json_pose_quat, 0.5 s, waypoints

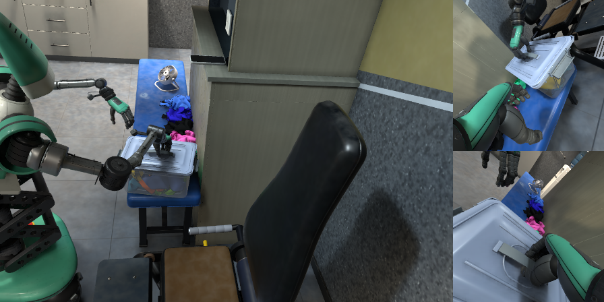R 681 -39 186, 6 -1 -100, 59 81 3, 6, tips 15 33 124, 21 54 126, 4 54 124, -13 60 122, -28 56 109. L 596 233 206, 5 -6 -100, -52 85 -8, 73, tips 15 -3 124, 21 -91 125, 4 -91 125, -13 -91 122, -28 -93 108. Base. Camera 45 -1360 1300, 50 64 -59, 83 -55 11
{"right": {"position": [0.681, -0.039, 0.186], "rotation": [0.031, 0.311, 0.950, 0.004], "gripper": 0.006, "thumb": [0.015, 0.033, 0.124], "index": [0.021, 0.054, 0.126], "middle": [0.004, 0.054, 0.124], "ring": [-0.013, 0.060, 0.122], "little": [-0.028, 0.056, 0.109]}, "left": {"position": [0.596, 0.233, 0.206], "rotation": [0.015, -0.270, 0.962, -0.035], "gripper": 0.073, "thumb": [0.015, -0.003, 0.124], "index": [0.021, -0.091, 0.125], "middle": [0.004, -0.091, 0.125], "ring": [-0.013, -0.091, 0.122], "little": [-0.028, -0.093, 0.108]}, "base": [0.000, 0.000, 0.000]}

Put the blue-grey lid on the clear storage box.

{"right": {"position": [0.682, -0.039, 0.186], "rotation": [0.030, 0.312, 0.950, 0.004], "gripper": 0.013, "thumb": [0.015, 0.030, 0.124], "index": [0.021, 0.058, 0.126], "middle": [0.004, 0.057, 0.124], "ring": [-0.013, 0.063, 0.122], "little": [-0.027, 0.060, 0.109]}, "left": {"index": [0.020, -0.091, 0.125]}}
